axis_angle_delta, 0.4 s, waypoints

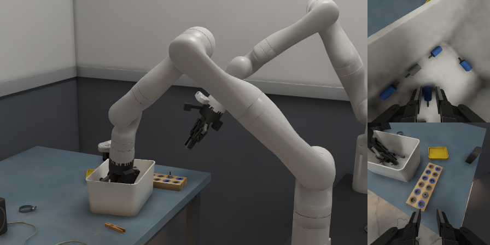R 585 37 149, 44 31 -84, 59 -81 1, 31. L 682 322 40, 27 -22 -94, -39 -92 10, 27. Camera -286 1543 680, 50 -83 -26, -86 -52 1

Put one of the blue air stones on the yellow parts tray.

right position: -2.7 -3.1 3.2; rotation: 0.01 -0.89 -0.46 0.9
left position: 0.0 0.0 -0.6; rotation: 0.11 -0.99 -0.12 0.3; gripper: 1.0
